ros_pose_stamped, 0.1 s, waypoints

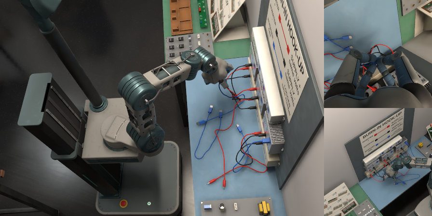R 516 211 187, 27 30 -91, 88 31 37, 9, tips 0 -19 154, 9 0 149, 0 9 149, -19 0 154. Base. Camera 469 -579 1377, -15 48 -87, 99 3 -16
pose: {position: {x: 0.5157, y: 0.2111, z: 0.1866}, orientation: {x: 0.548, y: 0.810, z: 0.207, w: 0.029}}
gripper: {position: 0.0086}
thumb: {thumb_x: 0.0000, thumb_y: -0.0190, thumb_z: 0.1540}
index: {index_x: 0.0086, index_y: 0.0000, index_z: 0.1491}
middle: {middle_x: 0.0000, middle_y: 0.0086, middle_z: 0.1491}
ring: {ring_x: -0.0188, ring_y: 0.0000, ring_z: 0.1541}
base: {forward: 0.0000, left: 0.0000, turn_left: 0.000}

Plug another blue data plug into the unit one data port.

pose: {position: {x: 0.5657, y: 0.2125, z: 0.2266}, orientation: {x: 0.743, y: 0.573, z: 0.305, w: 0.164}}
gripper: {position: 0.0000}
thumb: {thumb_x: 0.0000, thumb_y: 0.0037, thumb_z: 0.1401}
index: {index_x: -0.0149, index_y: 0.0000, index_z: 0.1304}
middle: {middle_x: 0.0000, middle_y: -0.0140, middle_z: 0.1313}
ring: {ring_x: 0.0161, ring_y: 0.0000, ring_z: 0.1282}
base: {forward: 0.0002, left: 0.0000, turn_left: -0.001}
